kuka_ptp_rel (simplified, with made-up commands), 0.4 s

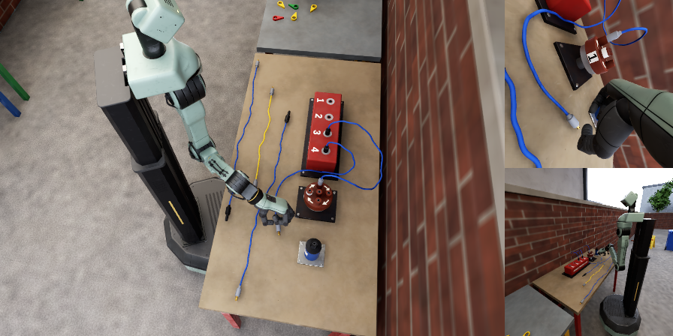R joints 70 -8 133 21 -80 -64, 292 -383 913, -4 -50 -87, 98 -17 5, 15, tips 22 32 129, 23 81 131, 8 52 89, -14 48 80. Torso joints 646. Base. Camera 142 -889 2345, 7 48 -88, 97 -25 -6

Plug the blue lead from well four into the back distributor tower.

PTP_REL {A1 -0.08, A2 0.06, A3 -0.86, A4 -0.31, A5 0.67, A6 0.20}
GRIP(15.3)
